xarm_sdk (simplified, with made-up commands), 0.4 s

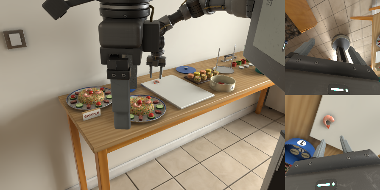R 454 -590 77, 0 1 -100, -98 17 0, 47. L 514 369 441, 0 0 -100, 0 -100 0, 110. Camera 477 669 604, 4 -89 -46, -100 -5 1
right.set_servo_cartesian([453.9, -590.2, 77.4, -179.9, 0.3, -100.0])
right.set_gripper_position(362)
left.set_servo_cartesian([514.0, 369.1, 441.1, 180.0, 0.0, 0.0])
left.set_gripper_position(850)

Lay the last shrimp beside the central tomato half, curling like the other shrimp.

right.set_servo_cartesian([446.6, -634.3, 64.9, -179.6, 0.0, -83.9])
left.set_servo_cartesian([514.2, 369.5, 441.0, 180.0, 0.0, 0.0])
